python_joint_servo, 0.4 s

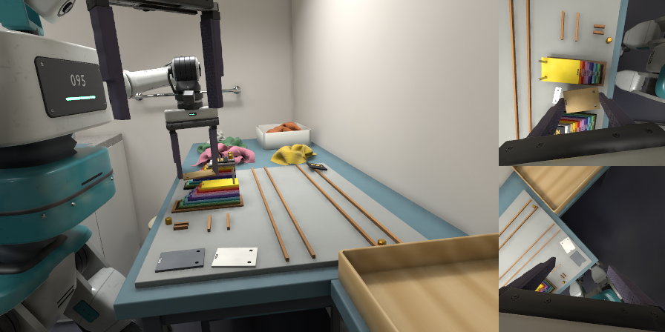R joints 135 42 -102 107 -53 99 -72, 370 -179 277, 0 0 -100, -71 -71 0, 128. L joints 102 54 -95 135 -82 88 10, 315 188 84, 1 0 -100, -94 -34 0, 83. Torso joints 285. Base. Camera 479 -587 294, -3 97 -26, 100 2 -7
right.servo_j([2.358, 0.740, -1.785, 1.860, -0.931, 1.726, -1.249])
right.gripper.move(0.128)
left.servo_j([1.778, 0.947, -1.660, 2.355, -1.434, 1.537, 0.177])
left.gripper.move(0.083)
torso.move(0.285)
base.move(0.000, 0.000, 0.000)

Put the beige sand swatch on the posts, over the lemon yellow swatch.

right.servo_j([2.359, 0.740, -1.784, 1.859, -0.930, 1.727, -1.249])
left.servo_j([1.852, 0.831, -1.634, 2.247, -1.335, 1.561, 0.884])
left.gripper.move(0.075)
